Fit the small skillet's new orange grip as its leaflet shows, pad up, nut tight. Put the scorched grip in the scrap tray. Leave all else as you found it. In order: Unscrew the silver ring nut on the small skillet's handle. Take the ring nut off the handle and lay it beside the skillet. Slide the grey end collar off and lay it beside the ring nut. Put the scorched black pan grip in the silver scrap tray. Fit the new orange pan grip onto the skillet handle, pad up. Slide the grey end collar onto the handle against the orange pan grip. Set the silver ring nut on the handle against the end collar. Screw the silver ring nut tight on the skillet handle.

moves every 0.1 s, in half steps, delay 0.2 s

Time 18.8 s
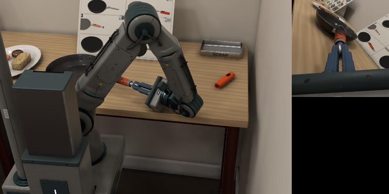C534 R484700572418501558541430558006e495620527

R500500500520498484540
R500500500446500536540
R500500502405502564500
R500500500397502571500
R500500500397502573500e497500524
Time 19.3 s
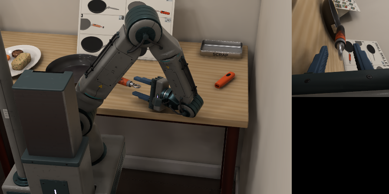C534 R484700572418501558513403521047e495620524

R500500500397502573500
R500500500397502571500
R500500500399502571500
R500498500399504571500
R500500500397504571500
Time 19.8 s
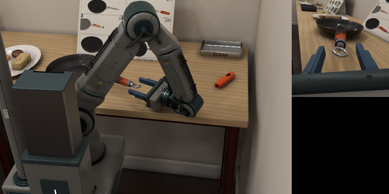C534 R484700572418502557557490582058e494620531

R500500502397502571500
R500500500399502573500
R500500500399502573500e499502524
R498500500405502566460
R500500500438500542460
